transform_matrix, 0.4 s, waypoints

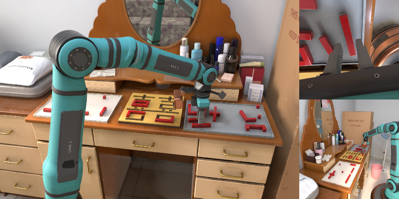R 464 -502 49, 0 1 -100, -99 -13 0, 26. Camera -554 -416 696, 87 12 -48, 13 -99 -2
matrix: 0.128 -0.992 0.001 0.464 -0.992 -0.128 0.005 -0.502 -0.005 -0.001 -1.000 0.049; gripper: 0.026

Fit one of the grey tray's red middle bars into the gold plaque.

matrix: 0.127 -0.992 0.000 0.464 -0.992 -0.127 0.005 -0.510 -0.005 -0.001 -1.000 0.037
